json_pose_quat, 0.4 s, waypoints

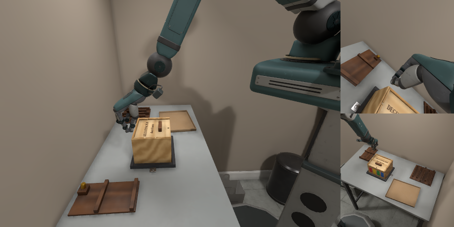R 377 486 977, 0 0 -100, 57 82 0, 0, tips 15 40 124, 17 51 126, 6 44 71. Base. Camera -87 677 1254, 71 -57 -42, -63 -78 -1
{"arm": {"position": [0.377, 0.486, 0.977], "rotation": [0.000, -0.298, -0.955, -0.001], "gripper": 0.000, "thumb": [0.015, 0.040, 0.124], "index": [0.017, 0.051, 0.126], "middle": [0.006, 0.044, 0.071]}, "base": [0.000, 0.000, 0.000]}

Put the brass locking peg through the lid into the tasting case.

{"arm": {"position": [0.378, 0.496, 0.970], "rotation": [0.000, -0.294, -0.956, -0.001], "thumb": [0.015, 0.041, 0.124], "index": [0.017, 0.050, 0.126], "middle": [0.006, 0.044, 0.069]}}
